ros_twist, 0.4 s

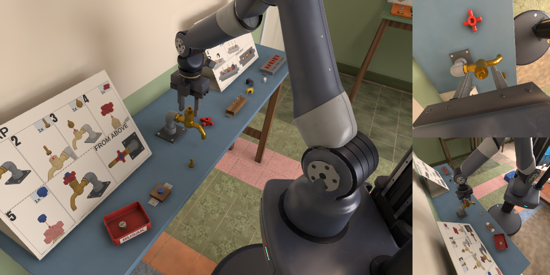R 370 -358 135, 0 0 -100, -88 48 0, 46. Camera 352 394 686, -4 -75 -66, -100 1 6

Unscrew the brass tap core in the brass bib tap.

twist: {linear: {x: 0.000, y: 0.000, z: -0.018}, angular: {x: 0.01, y: 0.01, z: -0.05}}
gripper: {position: 0.000}
